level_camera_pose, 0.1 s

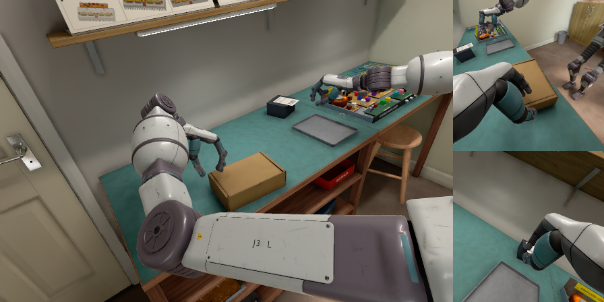R 349 483 1047, -47 82 33, -59 -57 57, 0, tips 22 43 151, 25 71 152, 8 54 91. L -112 509 653, 10 92 -38, -89 -9 -45, 42, tips 21 -27 153, 30 -89 155, 6 -90 154. Base. Camera 1431, -6 56 83, 99 11 0
R587621512453582533441443557000t500500500i500500500m500500500 L472627413510592462411491455042t500500500i500500500m500500500 B500500500

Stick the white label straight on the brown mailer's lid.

R591620524452579539451439563007t499492502i498510503m500500502
